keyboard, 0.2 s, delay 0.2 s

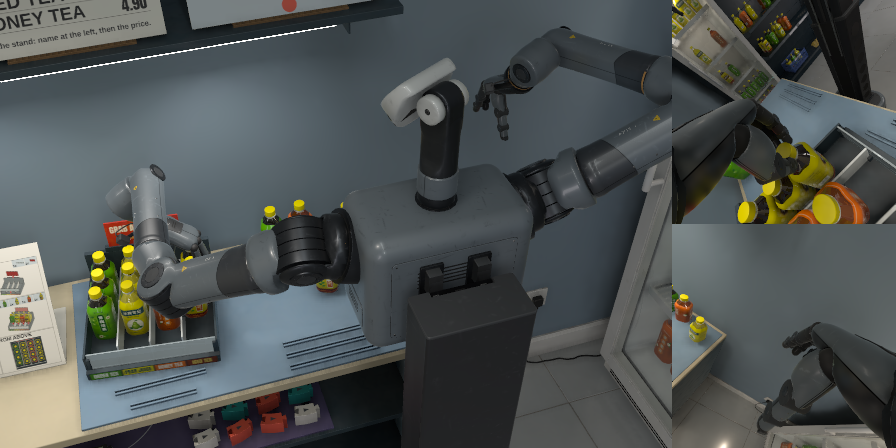R 314 979 1448, 0 100 0, -28 0 96, 96, tips 17 -13 122, 29 106 123, 6 107 125, -18 107 121. L -378 1268 1299, 2 100 0, -100 2 5, 19, tips 17 -28 123, 25 -63 125, 6 -64 125, -14 -43 56. Camera 1476, -2 66 75, 100 3 0

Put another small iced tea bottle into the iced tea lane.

L> f12 w2 x15
